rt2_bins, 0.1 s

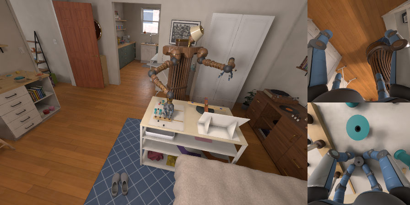R 603 -568 827, 0 0 -100, 1 100 0, 43, tips 0 -31 179, 32 0 179, 0 32 179, -31 0 179. L 250 665 1080, 0 0 -100, 95 -31 0, 195, tips 0 110 179, 110 0 179, 0 -110 179, -110 0 179. Base. Camera 1700 -1247 1790, -78 34 -53, 37 93 6

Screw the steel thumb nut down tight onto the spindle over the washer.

0 128 128 128 128 128 128 204 128 130 128 125 128 128 128 125 128 131 128 128 128 128 128 128 128 128 0 128 128 128 128 128 128 128 128 128 128 128 128 128 128 128
